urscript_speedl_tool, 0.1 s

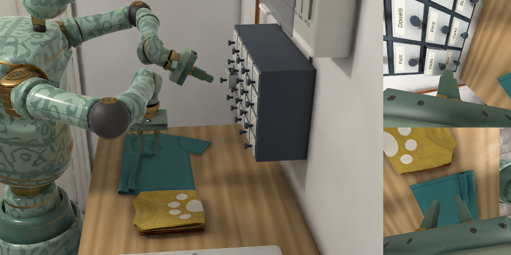R -132 744 1307, -1 100 -1, -100 -1 -6, 33. L 52 615 1545, 88 47 6, -47 88 -3, 0. Base. Camera 1631, 0 46 89, 100 1 0

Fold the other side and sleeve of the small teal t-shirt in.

speedl(in_tool([0.000, 0.000, 0.000, 0.00, 0.00, 0.00]), a=5) # right
rq_move(178) # right
speedl(in_tool([0.003, -0.010, 0.051, 0.00, 0.00, 0.00]), a=5) # left
rq_move(255) # left
set_base([0.000, 0.000, 0.00])
